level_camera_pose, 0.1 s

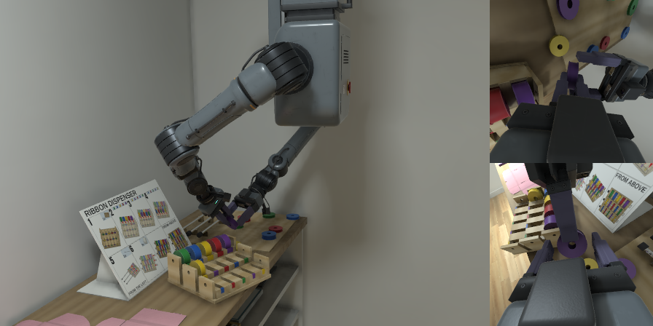R -58 543 1679, -61 52 -59, -69 0 72, 76. L -76 537 1661, 47 76 45, 56 -64 52, 18. Base. Camera 677, -1 20 98, 100 3 0
R486636670439552441431500572076 L481634665547576545556436552018 B500500500

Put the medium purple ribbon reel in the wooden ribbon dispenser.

R487634672440555442431500572076 L480633664545578543557438553000
